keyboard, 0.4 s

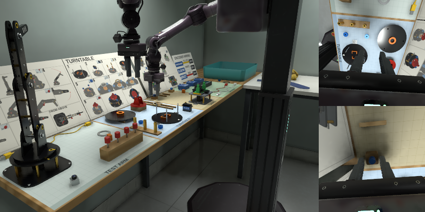R -34 354 1358, 0 100 1, 83 0 -55, 35. L -108 173 981, 1 100 0, -83 1 55, 34. Base. Camera 387, 0 30 95, 100 1 0

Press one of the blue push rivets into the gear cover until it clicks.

R> d1 w1 x35
